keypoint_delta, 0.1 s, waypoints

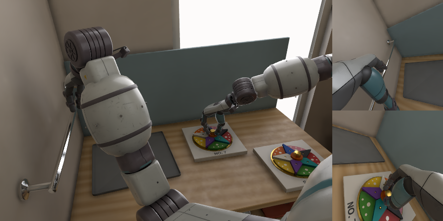R 179 653 924, -1 100 0, -79 -1 61, 21, tips 18 39 153, 34 76 155, 9 84 155. L -255 362 641, 0 100 0, 74 0 -67, 119, tips 21 14 152, 30 -130 154, 6 -130 154. Base. Camera 723, -3 50 87, 100 5 0

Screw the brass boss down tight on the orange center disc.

R497501500482500506519500500t508514497i499495499m499495498 L499500500500499501500500501t500500500i500500500m500500500 B499500500
